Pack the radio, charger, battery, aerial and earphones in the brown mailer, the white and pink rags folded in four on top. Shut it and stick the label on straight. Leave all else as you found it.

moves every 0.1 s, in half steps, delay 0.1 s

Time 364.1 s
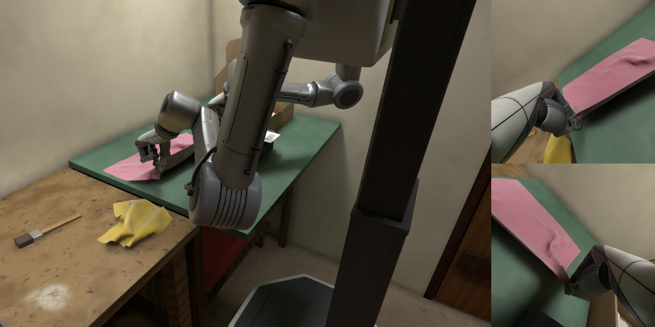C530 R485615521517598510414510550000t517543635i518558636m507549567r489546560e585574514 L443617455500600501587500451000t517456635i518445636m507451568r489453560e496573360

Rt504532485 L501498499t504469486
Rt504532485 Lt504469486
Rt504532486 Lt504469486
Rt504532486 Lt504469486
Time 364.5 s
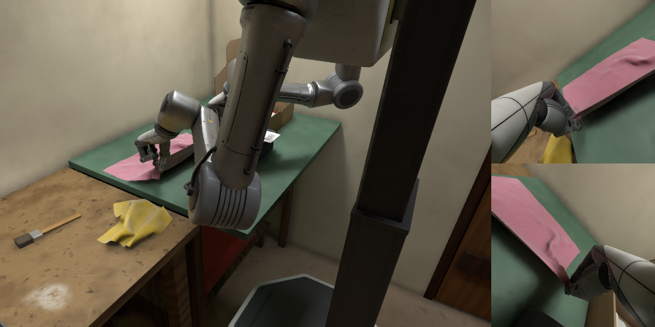C530 R485615521517598511414509550000t517543635i518558636m507549567r489546560e585574514 L443617455500600500587500451000t517456635i518445636m507451568r489453560e496573360

Rt504532486 Lt504469486
Rt504532485 Lt504469486
Rt504532485 Lt504469486
Rt504532485 Lt504469486
Rt504532486 Lt504469486
Rt504532486 Lt504469486
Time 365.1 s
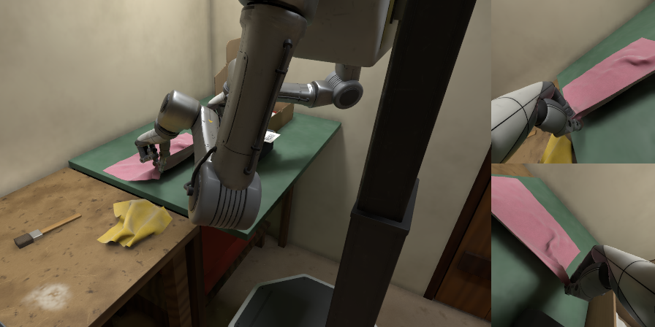C530 R485615521517598511414509550000t517543635i518558636m507549567r489546560e585574514 L443617455500600500587500451000t517456635i518445636m507451568r489453560e496573360

Rt504532486 Lt504469486
Rt504532485 Lt504469486
Rt504532485 Lt504469486
Rt504532485 Lt504469486
Rt504532485 Lt504469486
Rt504532486 Lt504469486
Rt504532486 Lt504469486
Rt504532485 Lt504469486
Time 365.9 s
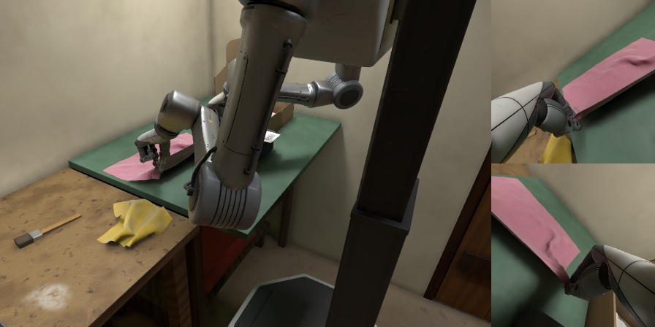C530 R485615521517598511414509550000t517543635i518558636m507549567r489546560e585574514 L443617455500600500587500451000t517456635i518445636m507451568r489453560e496573360

Rt504532485 Lt504469486
Rt504532485 Lt504469486
Rt504532485 Lt504469486
Rt504532485 Lt504469486
Rt504532485 Lt504469486
Rt504532486 Lt504469486
Rt504532486 Lt504469486
Rt504532485 Lt504469486
Rt504532485 Lt504469486
Rt504532485 Lt504469486
Rt504532485 Lt504469486
Rt504532485 Lt504469486
Rt504532485 Lt504469486
Rt504532485 Lt504469486
Rt504532485 Lt504469486
Rt504532485 Lt504469486
Rt504532485 Lt504469486
Rt504532485 Lt504469486
Rt504532485 Lt504469486
Rt504532485 Lt504469486
Rt504532485 Lt504469486
Rt504532485 Lt504469486
Rt504532485 Lt504469486
Rt504532485 Lt504469486
Rt504532485 Lt504469486
Rt504532485 Lt504469486
Rt504532485 Lt504469486
Rt504532485 Lt504469486
Rt504532485 Lt504469486
Rt504532485 Lt504469486
Rt504532485 Lt504469486
Rt504532485 Lt504469486
Rt504532485 Lt504469486
Rt504532486 Lt504469486
Rt504532486 Lt504469486
Rt504532485 Lt504469486
Rt504532485 Lt504469486
Rt504532485 Lt504469486
R501496499t504532485 L501496499t504469486
R500492500501500501500t504532485 L499492501t504469486
R500486500t504532485 L494486503t504469486
R499480501501500501500t504532485 L490478504t504469486
R497476503504500501500t504532485e492496511 L489472506t504469486
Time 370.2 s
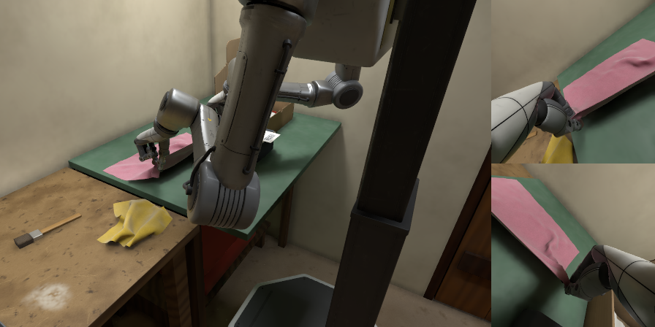C530 R484613522516598511414508550000t517543635i518558636m507549567r489546560e584574514 L442615455500600500587500451000t517456635i518445636m507451568r489453560e494573360

R496472501504500501500t504532485 L484468507t504469486
R494468503504500501500t504532486 L483464509499500499500t504469486
R492468503504500501500t504532485 L482464510t504469486
R489468506504500501500t504532485 L480466511499502501500t504469486
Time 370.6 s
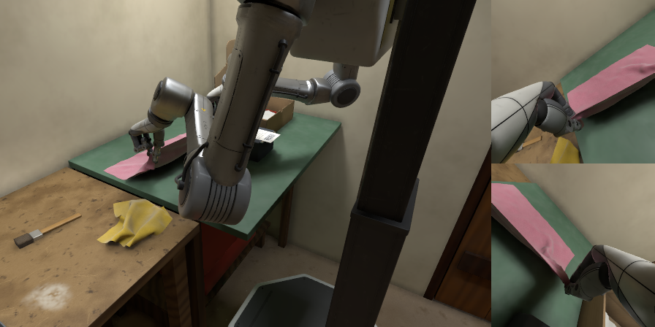C530 R483608522515598514414506551000t517543635i518558636m507549567r489546560e583574515 L439609457500600500587500451000t517456635i518445636m507451568r489453560e491572362

R487470507504502501500t504532485 L477466511t504469486
R487472507503502503500t504532485 L477466511500504500500t504469486
R486472509504502504500t504531486 L479470513t504469486e462488513
R484472507506502503500t504531486 L477470514500504500500t504469486e463488514
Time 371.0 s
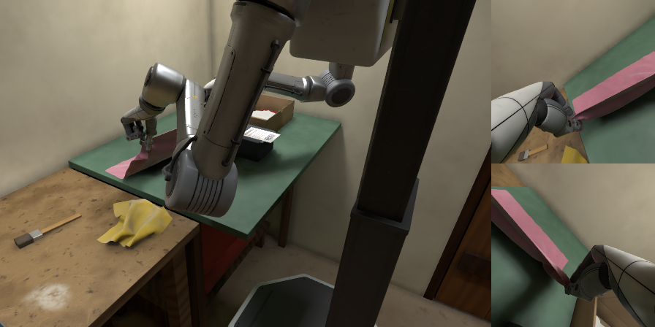C530 R480601524514598516414503552000t517543635i518558636m507549567r489546560e579574516 L434602460500600500586500449000t517456635i518445636m507451568r489453560e485571366

R484472507504502501500t504531486 L476470513t504469486e469490517
R484474507504502501500t504532485 L477470511500502500500t504469486
R487476507504502501500t504531486 L480472511500502500500t504469486
R489480506t504531486 L486478509500502500500t504469486
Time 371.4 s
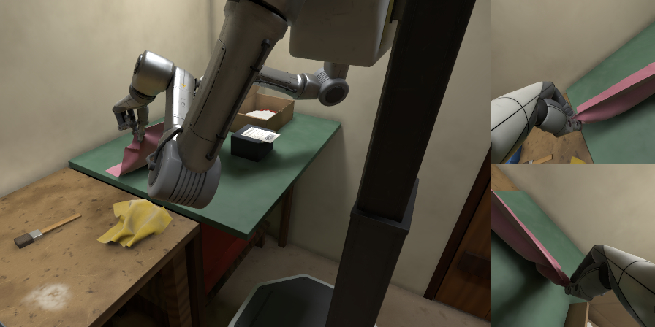C530 R476595526512597520415500553000t517543635i518558636m507549567r489546560e573573518 L428595463500600499585500447000t517456635i518445636m507451568r489453560e477568370

R493484504501502501500t504532485 L490482507500502500500t504469486
R496490501t504531486 L493488504t504469486
Rt504531486 Lt504469486
Rt504531486 Lt504469486
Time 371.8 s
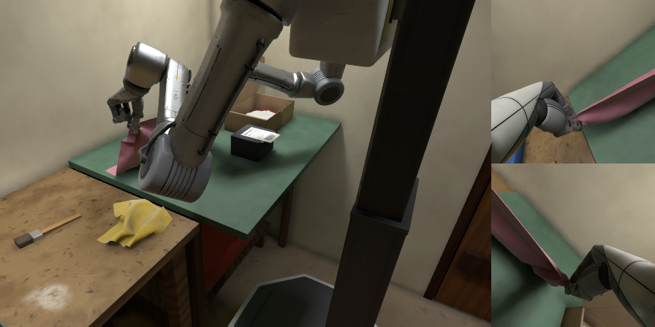C530 R474592527512597521416499554000t517543635i518558636m507549567r489546560e570573518 L425592465500600499584499446000t517456635i518445636m507451568r489453560e475567371

R503498500t504532486 L501498499t504469486
Rt504532486 Lt504469486
Rt504531485 Lt504469486
Rt504531485 Lt504469486
Rt504531485 Lt504469486
Rt504532486 Lt504469486
Rt504532486 Lt504469486
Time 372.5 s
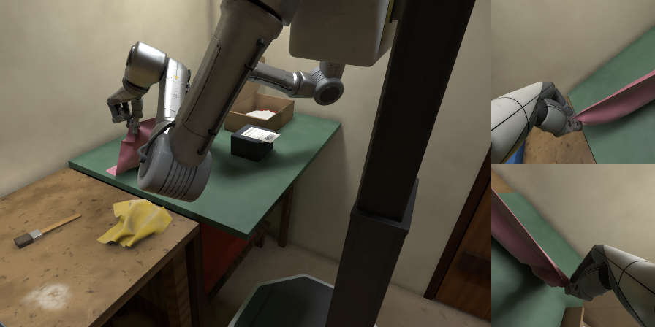C530 R474592527512597521416499554000t517544635i518558636m507549567r489546560e571573518 L425592465500600499584500446000t517456635i518445636m507451568r489453560e475567371

Rt504532486 Lt504469486
Rt504531486 Lt504469486
Rt504531486 Lt504469486
Rt504531486 Lt504469486
Rt504531486 Lt504469486
Rt504531486 Lt504469486
Rt504531486 Lt504469486
Rt504531486 Lt504469486
Rt504531486 Lt504469486
Rt504531486 Lt504469486
Rt504531486 Lt504469486
Rt504531486 Lt504469486
Rt504531486 Lt504469486
Rt504531486 Lt504469486
Rt504531486 Lt504469486
Rt504531486 Lt504469486
Rt504531486 Lt504469486
Rt504531486 Lt504469486
Rt504531486 Lt504469486
Rt504531486 Lt504469486
Rt504531486 Lt504469486
Rt504531486 Lt504469486
Rt504531486 Lt504469486
Rt504531486 Lt504469486
Rt504531486 Lt504469486
Rt504531486 Lt504469486
Rt504531486 Lt504469486
Rt504531486 Lt504469486
Rt504531486 Lt504469486
Rt504531486 Lt504469486
R501500499t504531486 L501500499t504469486
R500506500t504531486 L500506500499502499500t504469486
R499514501499502499500t504531486 L499512501499502496500t504469486
R497520503497504494500t504531486 L497518503497502494500t504469486
R494526503496506493500t504531486 L493526504496502493500t504469486
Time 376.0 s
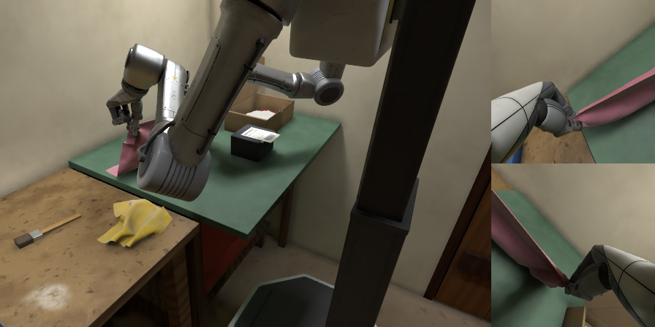C530 R474595528514597519417501555000t517544635i518558636m507549567r489546560e570573517 L425595465503600498584496445000t517456635i518445636m507451568r489453560e474567372

R492532503496506493500t504531486 L490532504496504493500t504469486
R487532504496504493500t504531486e480498503 L489534506496504493500t504469486
R486532506496504493500t504531486 L486532509496502490500t504469486
R485532510493504493500t504531486 L482530510496502490500t504469486
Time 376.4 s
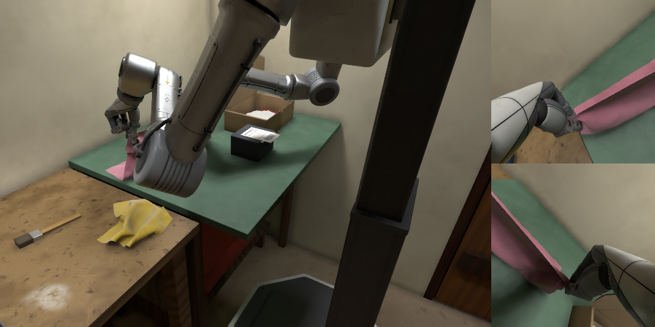C530 R471603529521597515419508558000t517544635i518558636m507549567r489546560e566573517 L422603466509599494582489443000t517456635i518445636m507451568r489453560e472566375

R480530511493504493500t504531486 L479528510494502492500t504469486
R480528511494504492500t504531486 L477526511493502493500t504469486
R480526511494504492500t504531486 L479526513494502492500t504469486
R477526511494504494500t504531486 L479526513494502492500t504469486
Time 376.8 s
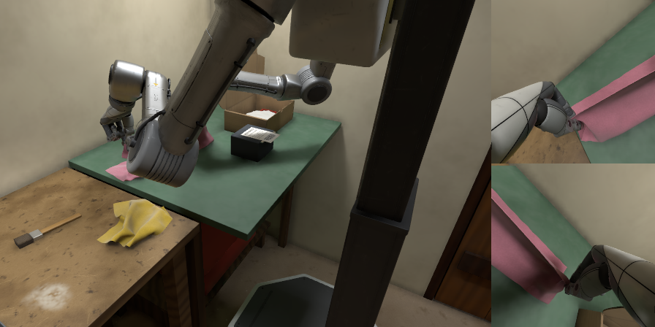C530 R467609531527596510422516560000t517544635i518558636m507549567r489546560e561572516 L418609469515598489580481443000t517456635i518445636m507451568r489453560e468564379

R477526511494504494500t504531486 L477526511494500492500t504469486
R477524514493504493500t504531486 L477526511494500492500t504469486
R477526514491504494500t504531486 L476526513494502492500t504469486
R477524511493504496500t504531486e465484513 L477524514496502493500t504469486
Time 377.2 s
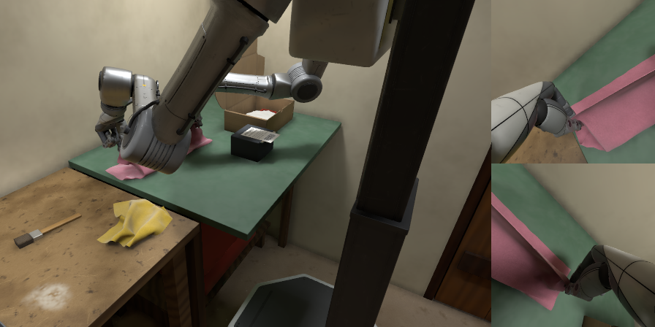C530 R461616534533594503425525561000t517544635i518558636m507549567r489546560e551570517 L412616472523596484577472443000t517456635i518445636m507451568r489453560e463561388

R480522511493504496500t504531486e468480524 L480520511494502494500t504469486
R486518511493504496500t504531486e472480526 L483516509496502496500t504469486
R490510507t504531486e479488516 L489512506497500497500t504469486
R493504504497500500500t504531486 L493506504499500499500t504469486
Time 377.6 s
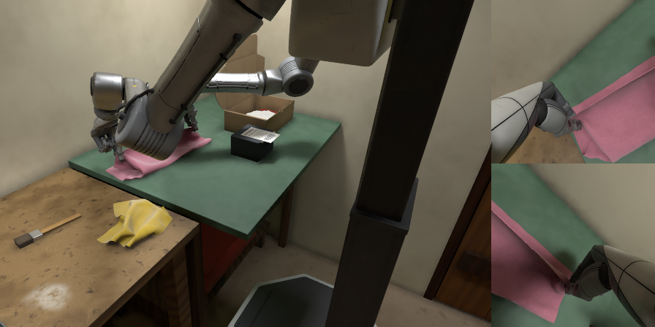C530 R458620536537593498428530562000t517544635i518558636m507549567r489546560e547567520 L408620474527594480575467443000t517456635i518445636m507451568r489453560e460559393

Rt504531486 Lt504469486
Rt504531486 Lt504469486
Rt504531486 Lt504469486
R503500500t504531486 Lt504469486
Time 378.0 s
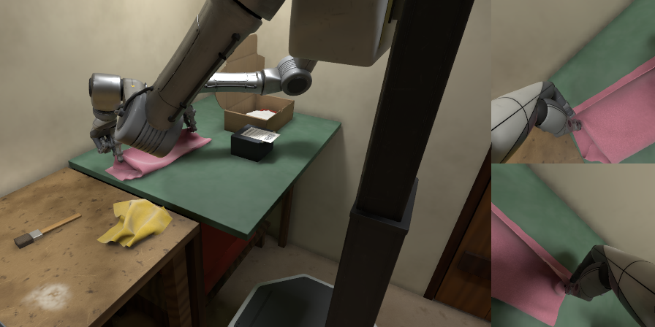C530 R457621536537593497428530562000t517544635i518558636m507549567r489546560e546566521 L408621474527594480575466444000t517456635i518444636m507451568r489453560e460558395

Rt504531486 Lt504469486
Rt504531486 Lt504469486
Rt504531486 Lt504469486
Rt504531486 L504494499497500503500t504469486
R500498500497500500500t504531486 L506490497493500507500t504469486
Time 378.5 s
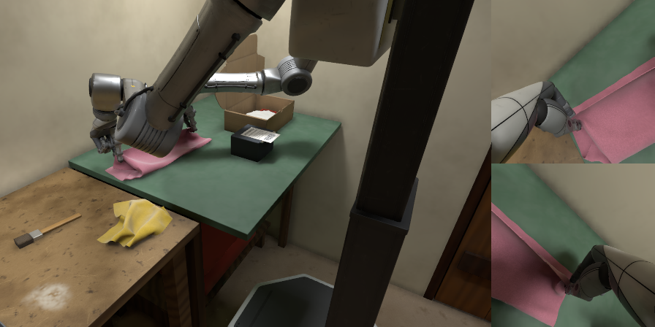C530 R457621536536593497427530562000t517544635i518558636m507549567r489546560e546566521 L407621474527594480575466444000t517456635i518444636m507451568r489453560e460558395

R501498501496500501500t504531486 L507488499490502510500t504469486
R501498501494502503500t504531486 L510486499487502516500t504469486
R501500501493502504500t504531486 L511482497485502519500t504469486
R500500503493500504500t504531486 L511480497482502521500t504469486
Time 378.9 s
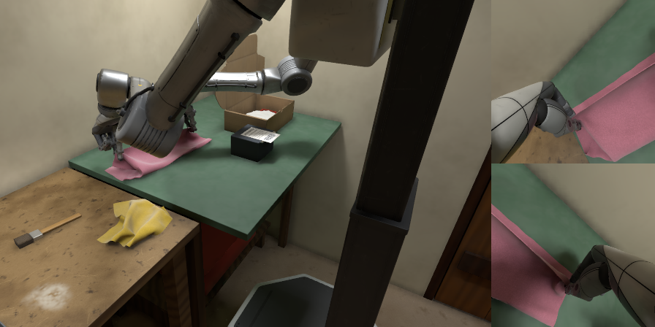C530 R457621536536593494428532561000t517544635i518558636m507549567r489546560e546566521 L408619474519594473577469445000t517456635i518445636m507451568r489453560e460558395

R500500503493500504500t504531486 L511480497480504523500t504469486
R500500503492500506500t504531486 L513480498482504521500t504469486e496494513
R501500501492500506500t504531486 L514480497482502521500t504469486e494494514
R500498500493500504500t504531486 L513480496482502521500t504469486
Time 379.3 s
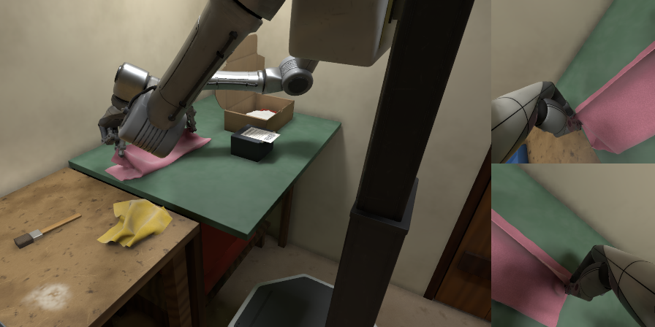C530 R456622537532594488426533559000t517544635i518558636m507549567r489546560e548567522 L410614472501591459581475447000t517456635i518445636m507451568r489453560e460558397

R499498501494500503500t504531486 L511484497482502519500t504469486
R501500501494500503500t504531486 L510486499485502516500t504469486
R501500501494500503500t504531486 L507490499489502511500t504469486
Rt504531486 L506492497492502509500t504469486
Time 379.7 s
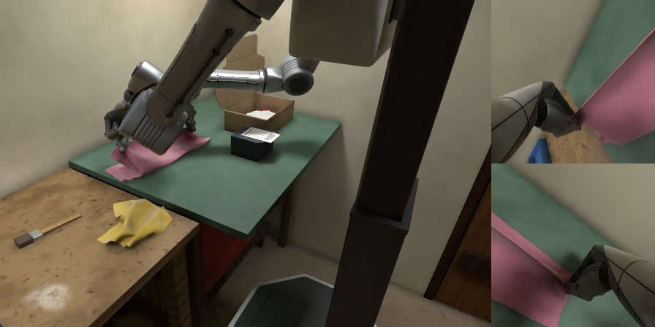C530 R456622537530594483426534558000t517544635i518558636m507549567r489546560e548567523 L412611472488585448584480449000t517456635i518445636m507451568r489453560e461558399

Rt504531486 Lt504469486
Rt504531486 L501496499499500501500t504469486
Rt504531486 L501498499t504469486
Rt504531486 Lt504469486
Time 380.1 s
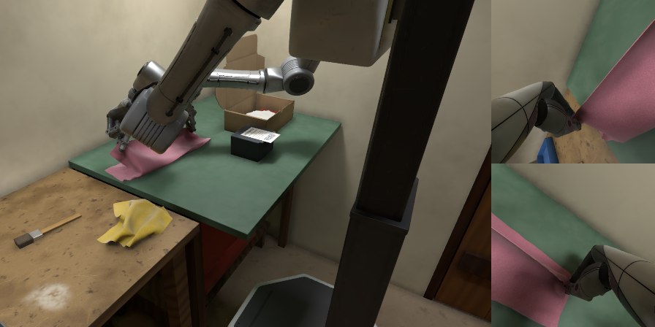C530 R456622537529594483425534557000t517544635i518558636m507549567r489546560e548567523 L412610472486583446584481449000t517456635i518445636m507451568r489453560e461558400

Rt504531486 Lt504469486
Rt504531486 Lt504469486
Rt504531486 Lt504469486
Rt504531486 L499500499500498500500t504469486
R500500500t504531486 L494504500500498497500t504469486
R497502500t504531486 L489508503500496494500t504469486
R496504501t504531486 L484510504500496492500t504469486
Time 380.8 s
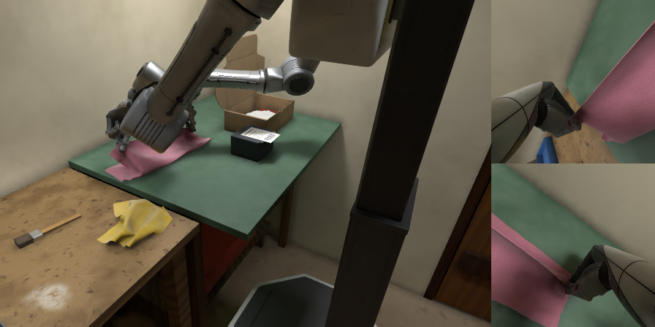C530 R456622537529594483425534557000t517544635i518558636m507549567r489546560e548567523 L411611472487583446584480450000t517456635i518445636m507451568r489453560e461558401

R494504503500500497500t504531486 L483514506500496492500t504469486
R496504504t504531486 L480516506500494492500t504469486
R497504503t504531486 L479516507500494489500t504469486
R497504503501500499500t504531486 L480516506501494487500t504469486
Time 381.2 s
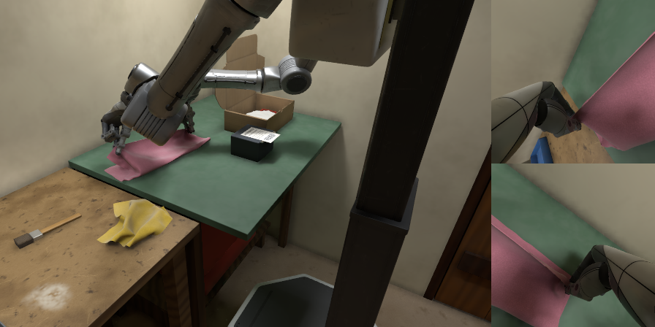C530 R454624538531593482426535557000t517544635i518558636m507549567r489546560e546566523 L407615473496583445585473454000t517456635i518445636m507451568r489453560e459555407

R496504501t504531486 L483516506503494489500t504469486
R494504503501500499500t504531486 L483518506504494487500t504469486
R497504503t504531486 L484518504504496487500t504469486
R497502503500500497500t504531486 L489516506504498490500t504469486
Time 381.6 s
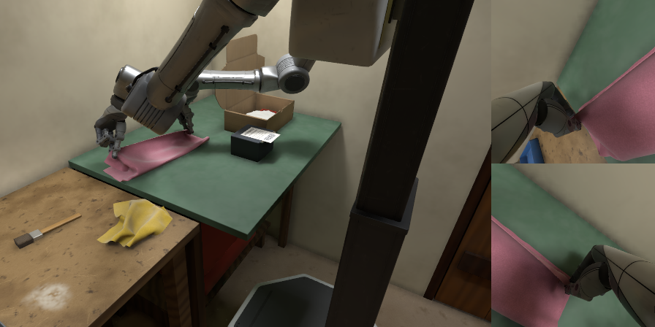C530 R453625539532593483426536558000t517544635i518558636m507549567r489546560e544565523 L403619475507584446583465457000t517456635i518444636m507451568r489453560e458552413

R499502501t504531486 L494512503503498491500t504469486
R500500500t504531486 L496506501503498494500t504469486
Rt504531486 L499502499503498497500t504469486
Rt504531486 Lt504469486
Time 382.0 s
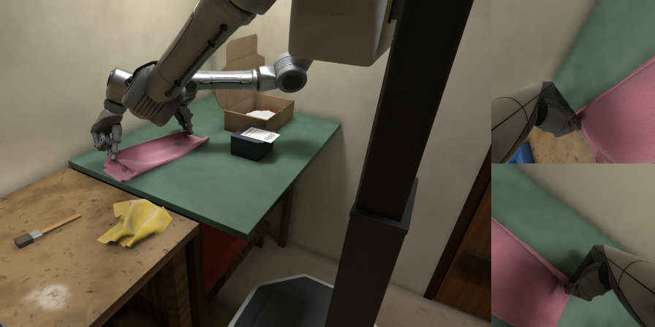C530 R452626540533593483427537557000t517544635i518558636m507549567r489546560e542564523 L401622476513584447582461458000t517456635i518444636m507451568r489453560e458550416

R501498499t504531486 Lt504469486
Rt504531486 Lt504469486
Rt504531486 L501498499t503470486
Rt502520491i504478490m500499503r500499503 Lt502480491i503518491m500501503r500501502
Rt499499497i500501498m500498508r500499506 Lt499502498i500497499m500502508r500503507
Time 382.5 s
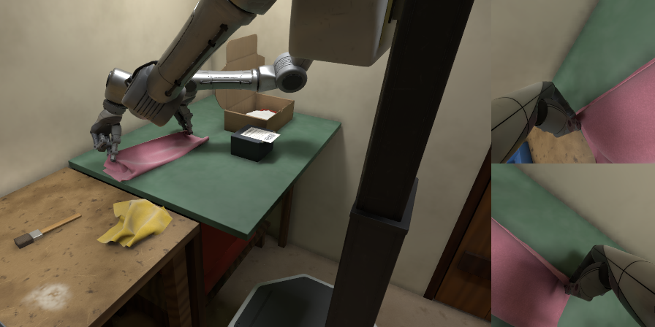C530 R452626540533593483427537557000t517544635i518559636m507549568r489546560e542564523 L401622476513584448582461458000t517456635i518444636m507451568r489453560e458550416

Rt497484499i498517500m500499507r500500508 Lt497516499i498482500m500501507r500502507
Rt497481500i498520500m500499507r500499506 Lt497520500i497481500m500501509r500503508
Rt497482501i499517500m500500502r500499505 Lt497519500i498482499m500500506r500501506
Rt499493500i500505499m500500502r500498504 Lt499507500i499493500m500501504
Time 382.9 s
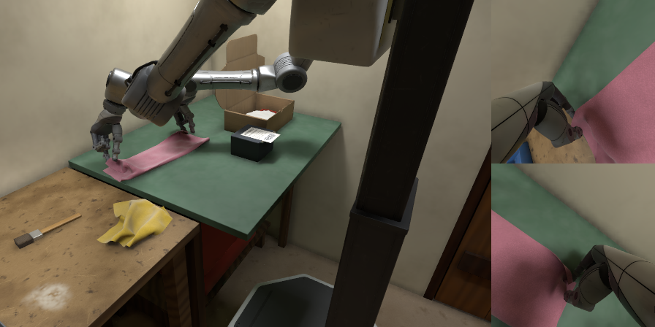C530 R452626540533593483427537557015t515529634i516574636m507547576r489545568e542564523 L401622476513584448582461458014t515471634i517428636m507453577r489456569e458550416

Rt500499500m499500502 Li500499500m500500502
Ri500498500
Rm500500502
Rm500500502
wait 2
R500492497 L500492500503500500500
